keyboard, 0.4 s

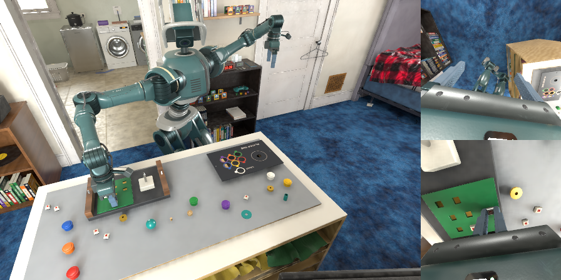R -372 663 545, 1 100 -1, 35 -1 -94, 14. L 335 401 1304, 0 100 0, -2 0 -100, 110. Base. Camera 1573, -1 58 81, 100 2 0

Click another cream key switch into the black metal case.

R> f9 x14
